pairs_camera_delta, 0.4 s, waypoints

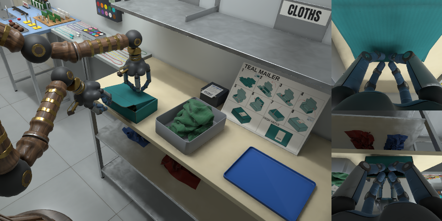R -293 -30 1250, 37 35 86, -16 -89 43, 19, tips 0 -19 178, 20 0 178, 1 19 179, -19 -1 179. L -145 -120 1398, 2 75 66, -100 6 -5, 20, tips 0 20 179, 20 0 179, 0 -20 179, -19 0 179. Base. Camera 1733, 4 -79 -61

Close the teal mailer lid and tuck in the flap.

R: position x=+1 y=+0 z=+0 rotation rx=+0.1 ry=+0.0 rz=+0.0 grip=-1 thumb thumb_x=+0 thumb_y=+0 thumb_z=+0 index index_x=-1 index_y=+0 index_z=+0 middle middle_x=+0 middle_y=-1 middle_z=+0 ring ring_x=+1 ring_y=+0 ring_z=-1 | L: position x=-3 y=+14 z=+9 rotation rx=-0.1 ry=+0.1 rz=-0.1 grip=+4 thumb thumb_x=+0 thumb_y=+5 thumb_z=+2 index index_x=+0 index_y=+0 index_z=+0 middle middle_x=+0 middle_y=+0 middle_z=+0 ring ring_x=+0 ring_y=+0 ring_z=+0 | base forward=+1 left=+0 turn_left=+0.0
